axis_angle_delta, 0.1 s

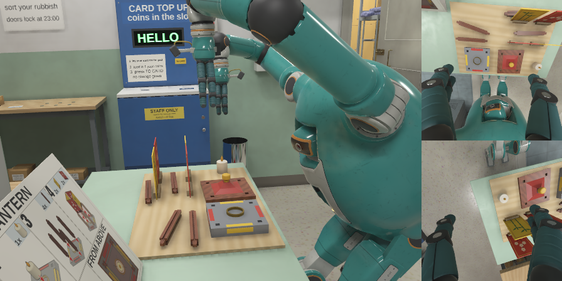R 344 -300 221, -2 15 -99, 19 97 15, 126, tips 0 -75 146, 12 74 147, -12 74 147. L 437 49 325, 0 0 -100, 0 -100 0, 126, tips 0 75 145, 12 -74 147, -12 -74 147. Base. Camera 512 952 464, -9 -96 -27, -99 10 -3

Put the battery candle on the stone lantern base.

right position: 0.3 0.6 -0.2; rotation: 0.83 0.53 -0.19 2.6
left position: 0.0 0.0 0.0
